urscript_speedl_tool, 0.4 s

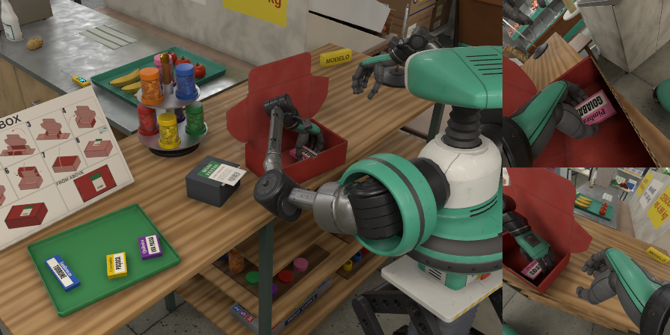R 334 735 1431, -25 94 -24, -70 0 72, 33, tips 15 23 124, 21 71 126, 4 71 125, -12 71 122, -27 73 109. L 170 901 1338, 3 100 -6, -80 -1 -59, 54, tips 16 -13 125, 21 -82 126, 4 -82 125, -13 -82 121, -27 -78 109. Base. Camera 1820, 0 58 82, 100 1 0

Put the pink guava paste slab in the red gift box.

speedl(in_tool([0.000, 0.000, 0.000, 0.00, 0.00, 0.00]), a=5) # right
rq_move(166) # right
set_thumb([0.000, 0.000, 0.000]) # right
set_index([0.000, 0.000, 0.000]) # right
set_middle([0.000, 0.000, 0.000]) # right
set_ring([0.000, 0.000, 0.000]) # right
set_little([0.000, 0.000, 0.000]) # right
speedl(in_tool([-0.003, -0.001, 0.029, 0.01, -0.01, 0.01]), a=5) # left
rq_move(107) # left
set_thumb([0.001, 0.016, 0.000]) # left
set_index([0.000, -0.012, 0.000]) # left
set_middle([0.000, -0.005, 0.000]) # left
set_ring([0.000, -0.003, 0.000]) # left
set_little([0.000, 0.000, 0.000]) # left
set_base([0.000, 0.000, 0.000])
